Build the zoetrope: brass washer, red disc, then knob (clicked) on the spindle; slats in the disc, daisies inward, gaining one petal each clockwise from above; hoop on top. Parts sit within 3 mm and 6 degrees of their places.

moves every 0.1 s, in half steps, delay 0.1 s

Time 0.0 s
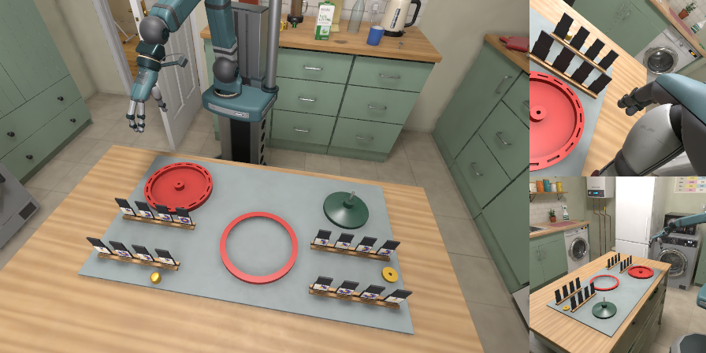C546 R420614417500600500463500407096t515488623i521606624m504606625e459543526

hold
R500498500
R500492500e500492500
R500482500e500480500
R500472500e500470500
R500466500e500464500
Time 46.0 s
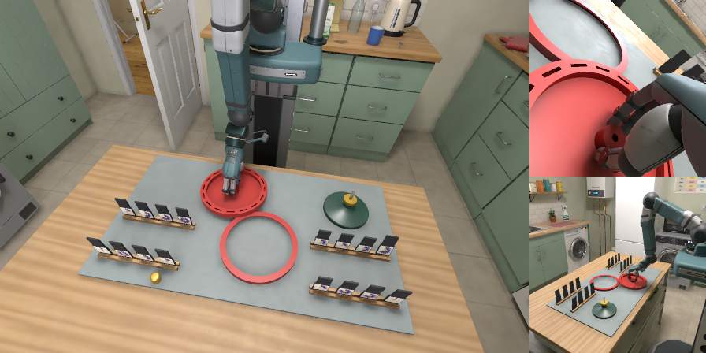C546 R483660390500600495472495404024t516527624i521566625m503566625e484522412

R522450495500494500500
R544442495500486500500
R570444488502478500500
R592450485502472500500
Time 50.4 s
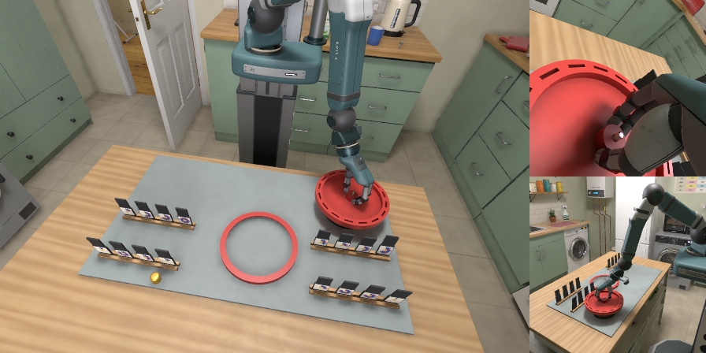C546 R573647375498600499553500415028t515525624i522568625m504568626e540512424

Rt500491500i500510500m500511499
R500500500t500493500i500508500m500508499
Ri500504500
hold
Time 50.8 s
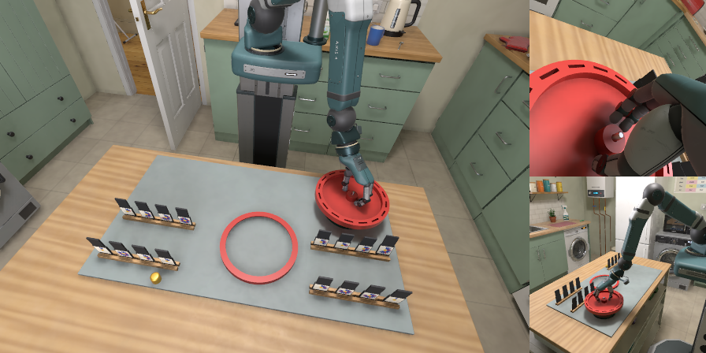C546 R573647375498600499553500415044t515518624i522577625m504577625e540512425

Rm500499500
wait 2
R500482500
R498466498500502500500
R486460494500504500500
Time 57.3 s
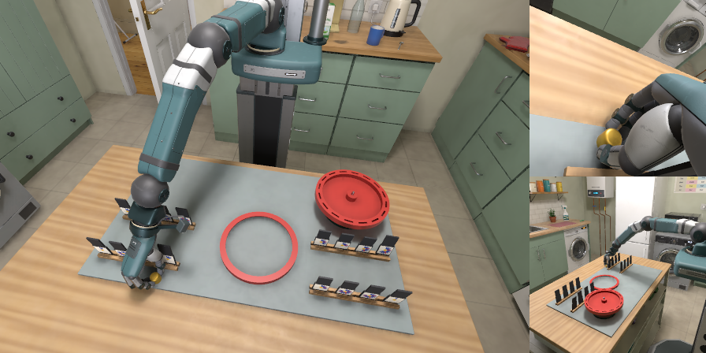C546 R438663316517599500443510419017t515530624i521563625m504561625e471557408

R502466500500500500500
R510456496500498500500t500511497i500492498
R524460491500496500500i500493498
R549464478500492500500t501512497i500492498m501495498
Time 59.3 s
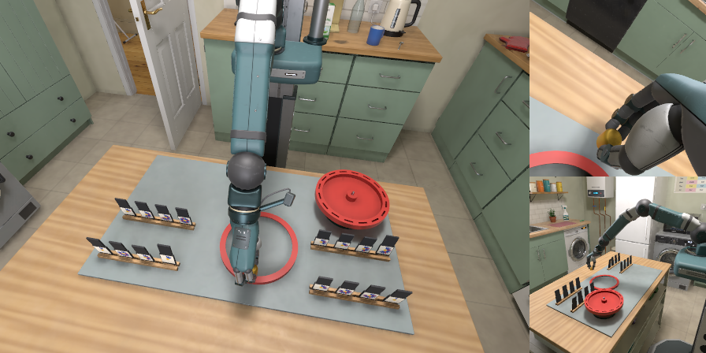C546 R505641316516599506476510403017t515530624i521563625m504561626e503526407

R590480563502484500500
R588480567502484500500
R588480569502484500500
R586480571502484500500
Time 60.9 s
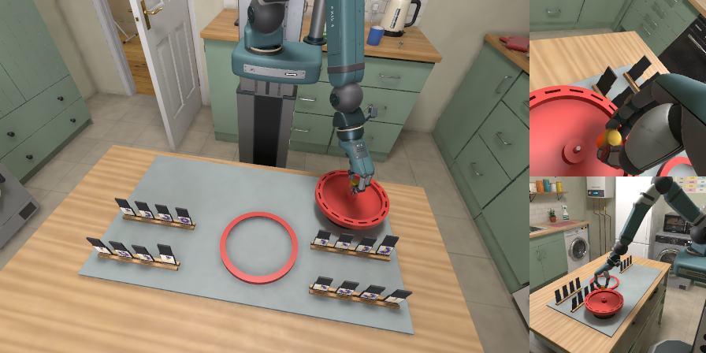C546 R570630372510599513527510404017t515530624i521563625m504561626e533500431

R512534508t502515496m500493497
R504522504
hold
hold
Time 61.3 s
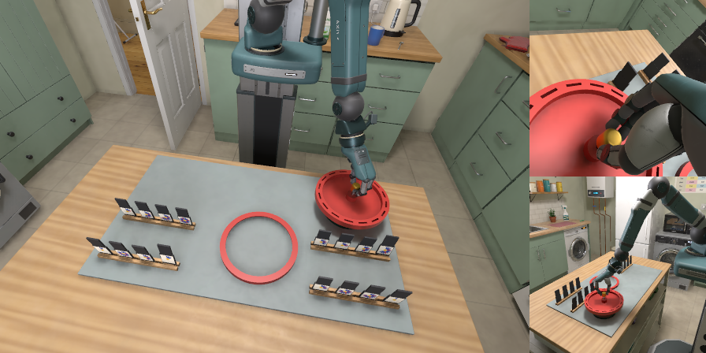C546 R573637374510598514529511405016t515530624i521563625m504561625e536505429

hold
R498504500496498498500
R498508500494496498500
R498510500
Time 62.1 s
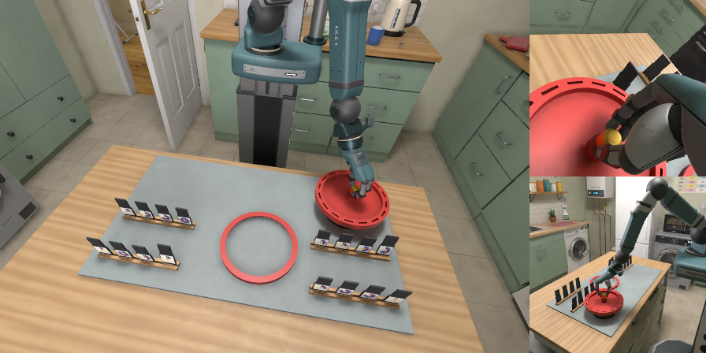C546 R573640374511599511531508405016t516530624i521563625m504561625e537506427

R500506500
R500504500
hold
hold
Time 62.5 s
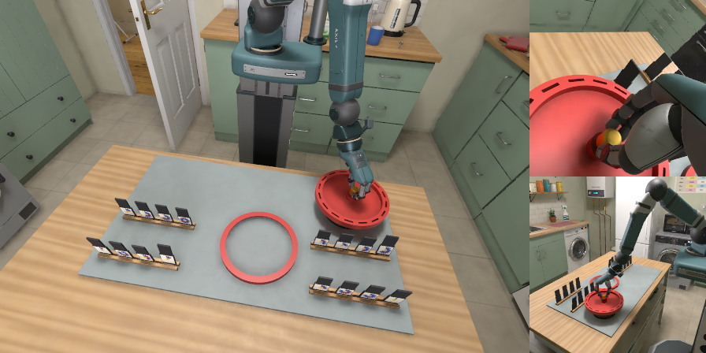C546 R573641374510599511531508405016t516530624i521563625m504561625e538507427

R500502500t502525491i499483494m501491496
R500504500t504537482i499475489m501486493
R500504500t504539481i499474488m501485493
R498504500t504539480i500473487m501484492
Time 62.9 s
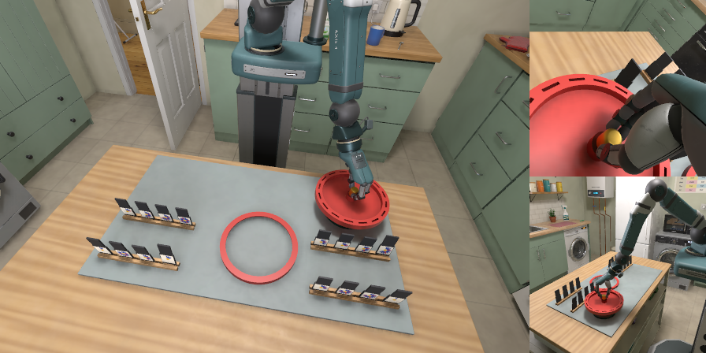C546 R573642374510599511531508405015t516531624i519562625m504561625e538508426

R498506500
R498508500
R500510500
R500514500
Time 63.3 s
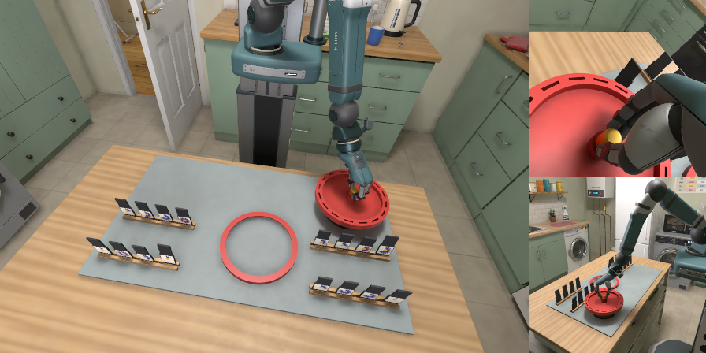C546 R573642374511599511531507405015t516531624i520562625m505561625e538508426

R500514500
R500516500
R500516502
R500518502
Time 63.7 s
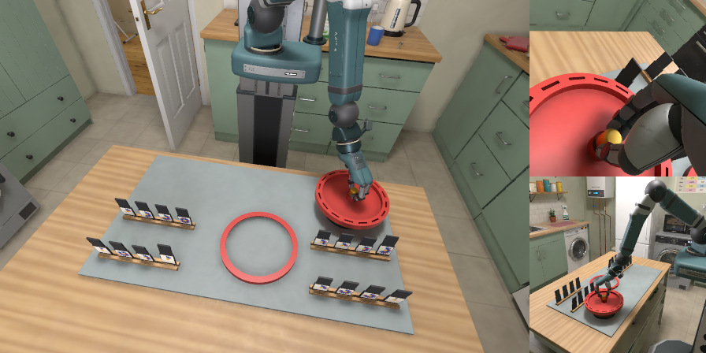C546 R573643374511599511531507405015t517531624i520561625m505560625e538509426

hold
Rt504540480i500474489m500486494
R498512502
R498506502
R500502502
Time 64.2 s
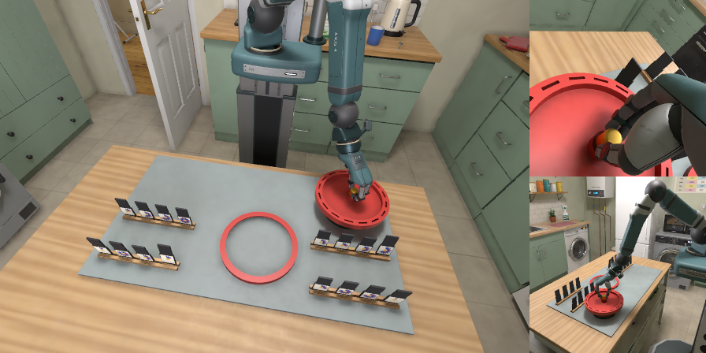C546 R573643374511599511531507405015t517531624i522561625m505560625e538509426

R500498502t502531487i498480492m500489495
Rt500511497i499493498m500496498
Rt500499500i500501500m500501500
Rt500497500i501503500m500503500
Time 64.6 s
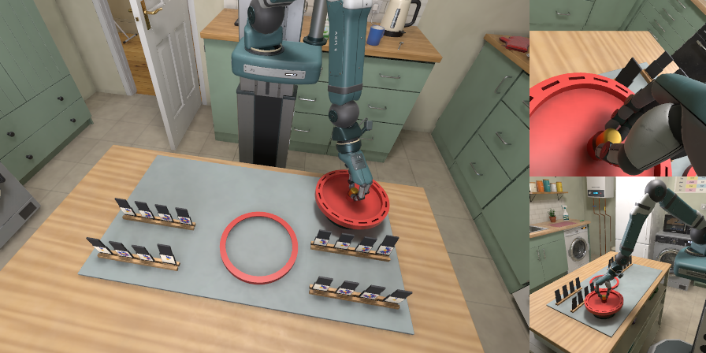C546 R573642374511599511530507405015t517531624i521562625m505560625e538508426

Rt500495500i500504500m500505500
Rt499491500i500509500m500511500
Rt498493500i499509500
Rt498496500i500505500m500506500
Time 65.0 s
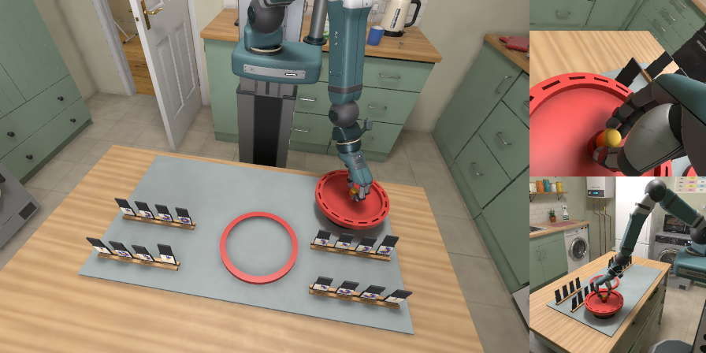C546 R573642374511599511531508405030t517523624i522569626m505568625e538508426

Rt499500500m499501500
Ri500499500
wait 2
R500482500
R500466498
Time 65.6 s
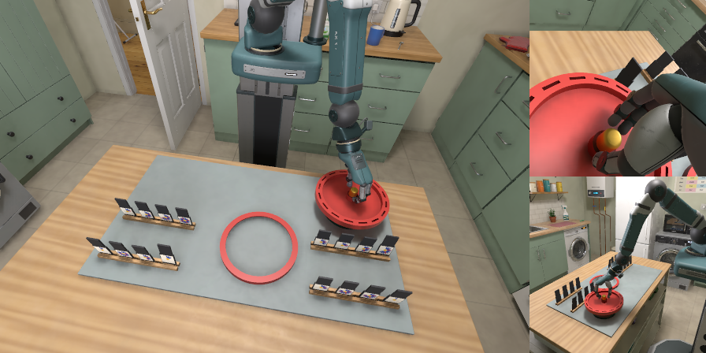C546 R573642374511599511531508405035t516522624i521571626m504571625e538508426

R504460488500504496500
R507464476500510492500t500505500i500494500m500495500
R517470453498518486500
R524478437497524480500i500494500m500495500
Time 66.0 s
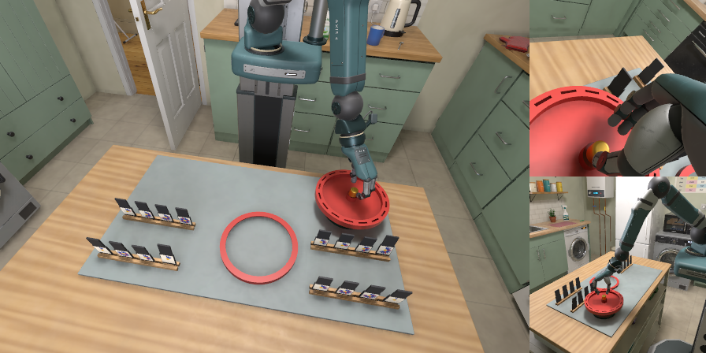C546 R575634370515598510526506404030t516524624i521569626m504569625e536504429

R524486435497526480500t499504500i500496500m500495500
R522492439497522480500t499504500
R515496454497516484500t500509498i499493498m500497499
R509498468498512488500t500502500i500499500m500499500
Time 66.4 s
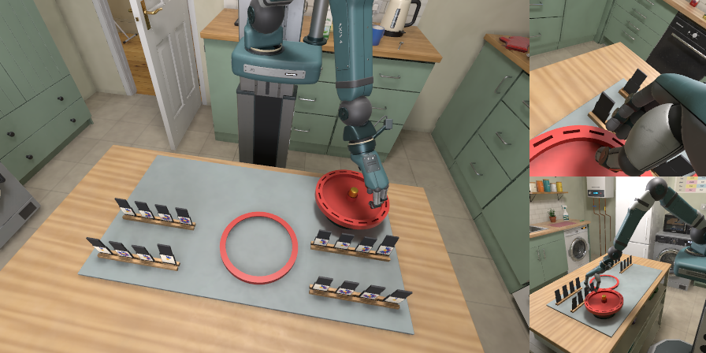C546 R580631357530595505510502400020t515529624i521564626m504563625e536508425

R509498468498512488500
R513500460498514486500
R520502443497518482500
R524504433497522476500
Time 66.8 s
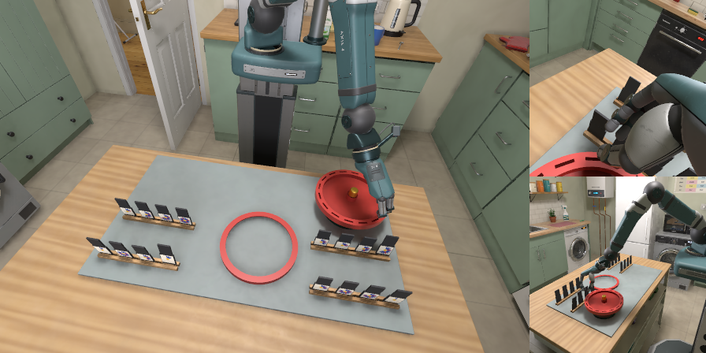C546 R583631349539592500500500400017t515531624i521563626m504563625e537513422

R524510435497522476500
R518518447497518480500
R511526468498510488500
R504528486500504494500
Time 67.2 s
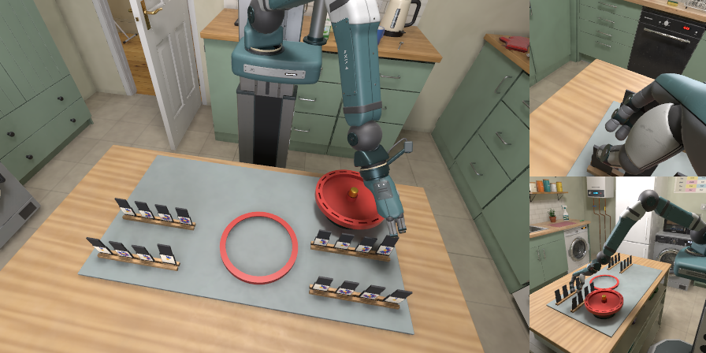C546 R589634336552585493486500401017t515531624i521563626m504563625e539522417

R498518496500502498500
hold
R498500500
hold
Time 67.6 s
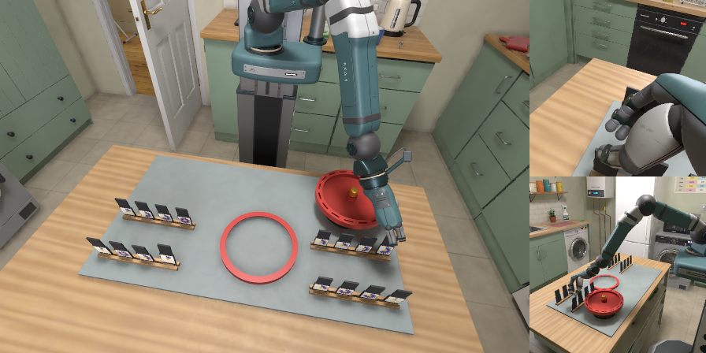C546 R589637335553585492484500401017t515531624i521563626m504563625e539524416

R500502500
R500512500
R500522500500502498500
R500532500
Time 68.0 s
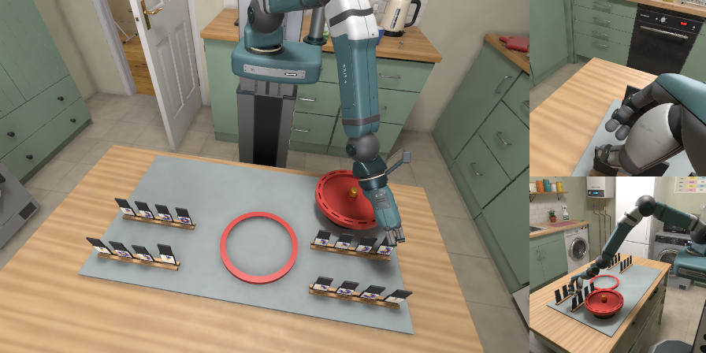C546 R589638335553585492484500401017t515531624i521563626m504563625e539525416

R498534500t500504500i500494500m500495500
R498532500
R500524500t500505500i500493500m500495500
R500514500t500504500i500493500m500495500
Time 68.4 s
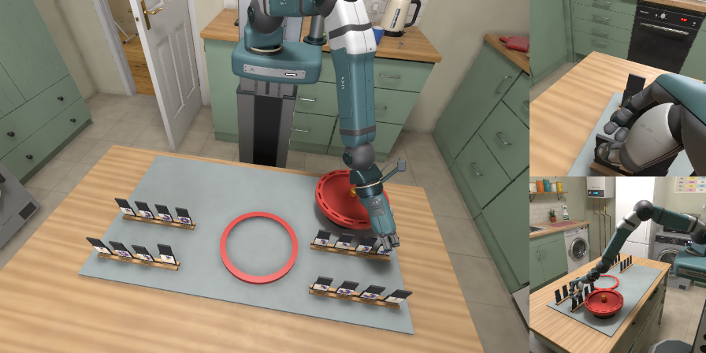C546 R589646335553584492484500401009t515534624i521557626m504558625e540531414

Rt500504500i500493500m500495500
R498500500t500504500m500494500
R498496500m500495500
R500482500t500504498i499495498m500499499
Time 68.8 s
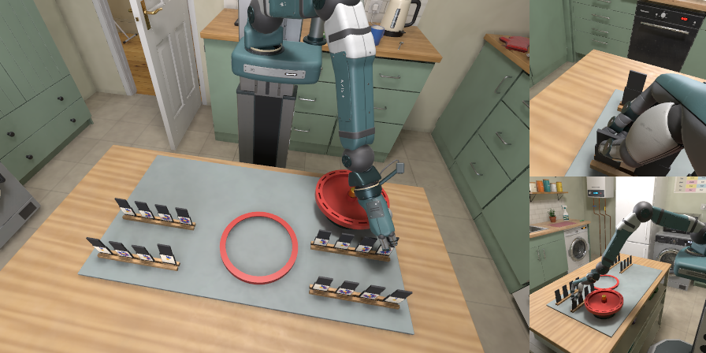C546 R589646335553584491484500401002t515536625i522552626m504554626e540531414

R500462502t501508497i499493497m500499498
R498434508t501512496i499492497m501498498
R495412516500498500500i499493497
R489406536
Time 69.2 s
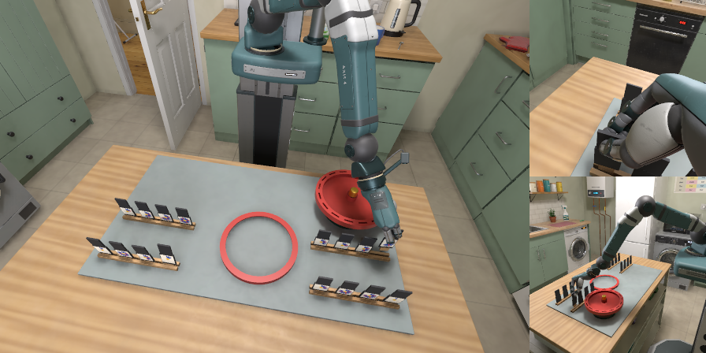C546 R588633337553584491484500401000t515538624i521551626m504554625e538521418

R486410558500496502500i499492497m500496498
R480426579500494502500
R479442591498494502500
R477462595500494502500
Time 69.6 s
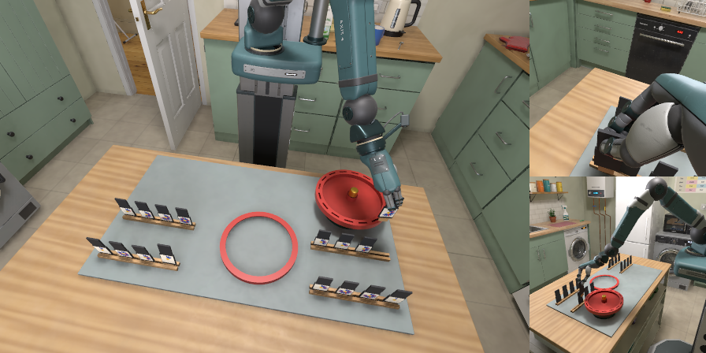C546 R584617352553584492487498401000t515538624i521552626m504554625e534502429

R479476589500494502500
R484488569
R490494550500496502500
R491498544
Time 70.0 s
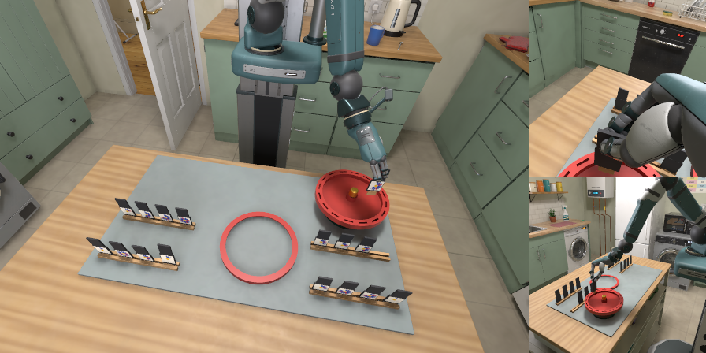C546 R580614366553585493490498401000t515538624i521552626m504554625e532495436

R490498552500496502500
R484496573500494500500
R477498591500492502500
R473506601498492502500
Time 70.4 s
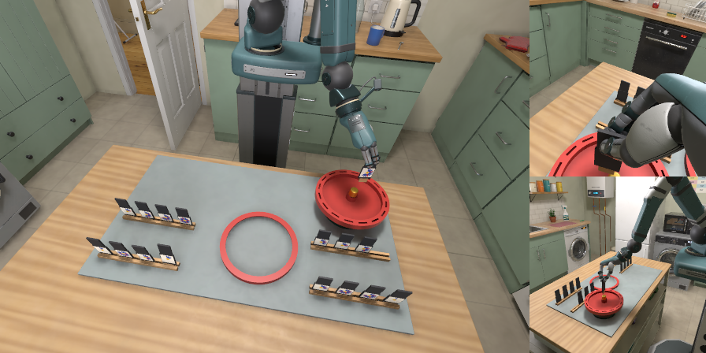C546 R576613381552585495494497400000t515538624i521552626m504554625e530490443

R475516599498492500500
R481530581498492500500
R488540554498494500500
R497542528498496498500
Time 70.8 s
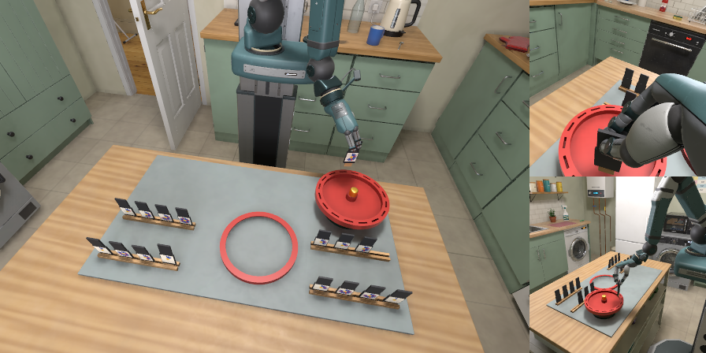C546 R571617397552586496499495400000t515538624i521552626m504554625e531489445

R500538512
R500524504
hold
hold
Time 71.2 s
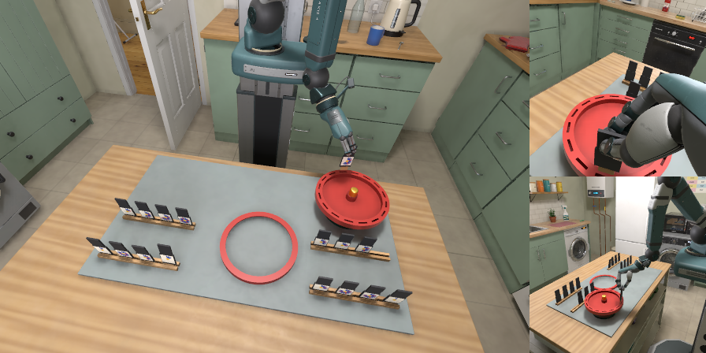C546 R571624400552585495500494400000t515538624i521552626m504554625e535495439

hold
R500504496506506496500
R500510494510512494500
R498512496508508494500
R498510498504504498500
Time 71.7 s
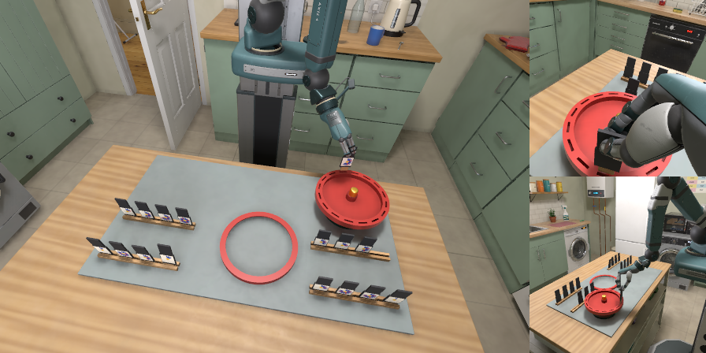C546 R571625399554584496496498400000t515538624i521552626m504554625e536496438

R500508500
R500510500500500500500
R500510500
R498510500
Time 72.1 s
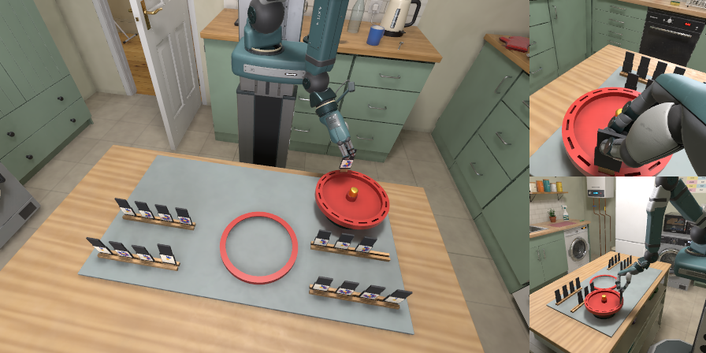C546 R571627399555583497494500400000t515538624i521552626m504554625e537497436

hold
hold
R500500500t503510496
hold
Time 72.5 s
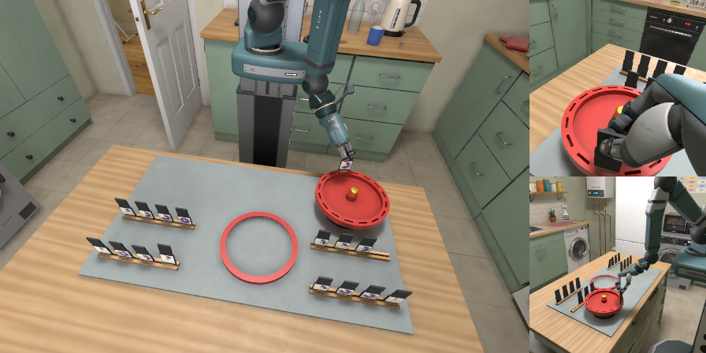C546 R571628399555583497494500400000t515538624i521552626m504554625e537499435

R500502500
R500508500
R500512500500498502500
R498510500500496506500
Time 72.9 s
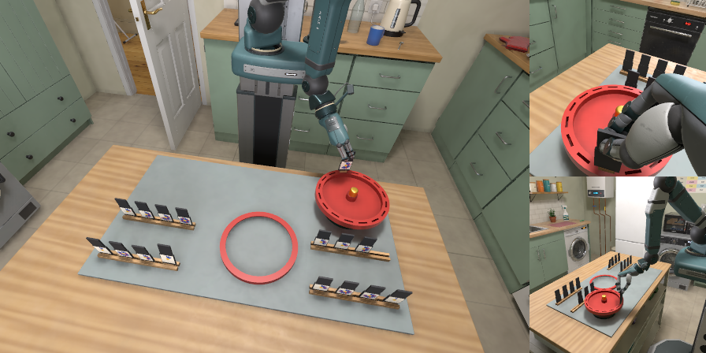C546 R571629399555583497494500400000t515538624i521551626m504553625e538499435

R494504498500494508500
R492498498500492512500
R490498496501488516500
R488498494499484522500
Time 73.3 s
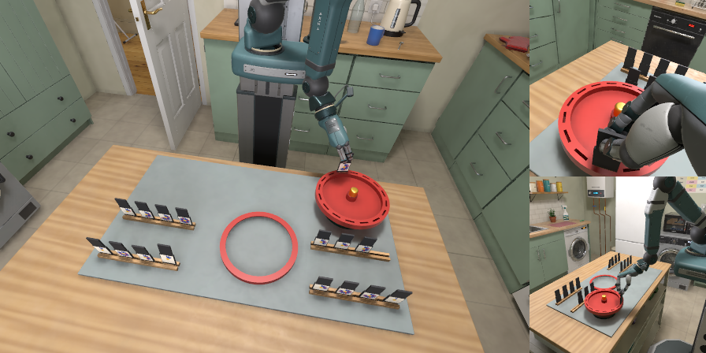C546 R570630399550587499498500400000t515538624i521551626m504553625e537499435

R486498494499480526500
R484498493499478526500
R482498491497478526500
R482498491497478524500
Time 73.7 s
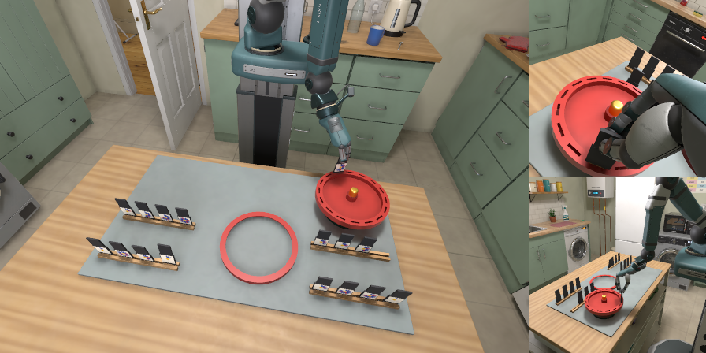C546 R567630398534594504512500401000t516537624i521551626m504554625e534496437

R482498491497478522500
R484500493497482518500t501510497i500493498m500497499
R488500492496486514500
R492500494496488510500
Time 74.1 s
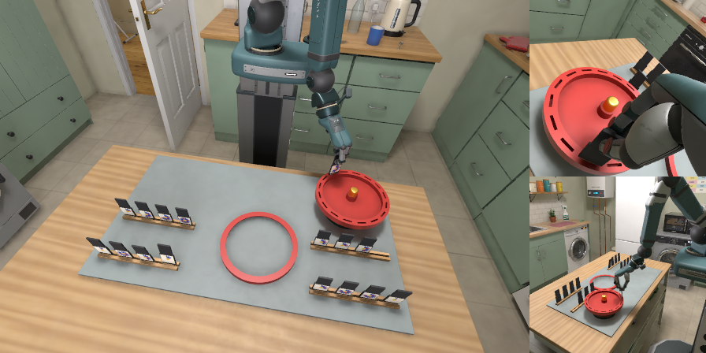C546 R563630396518598505527500404000t516537624i521551626m504554625e532494438

R494500496496492506500t501508498i499495498m500497498
R496500498t500503499i499499499m500499499
Rt500499500i500501500m500501500
Rt500497500i500503500m500503500
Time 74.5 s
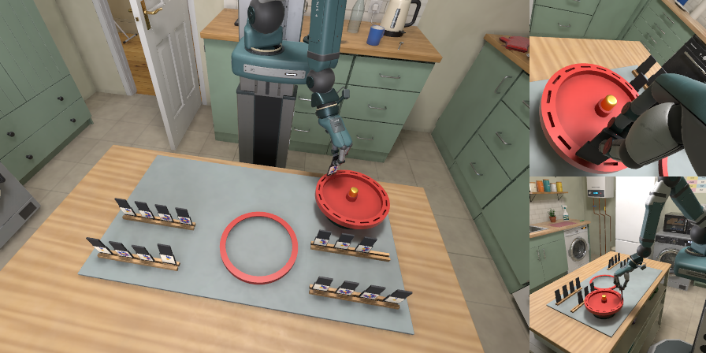C546 R562630396513599504533500406001t515537624i521551626m504554625e531493438

Rt500495500i500505500m500505500
Rt500491500i500515500m500509500
Rt500494500i500511500m500507500
Rt500498500i500507500
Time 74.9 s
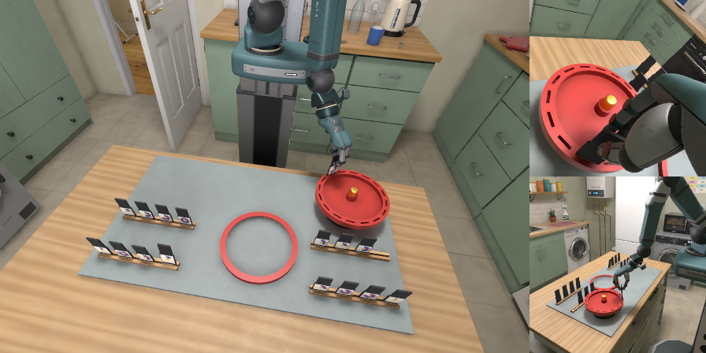C546 R562630395513599504533500406016t515530624i521560626m504561625e531493438

Rm500501500
Rt500502500i500499500
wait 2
R498482500
R496464500
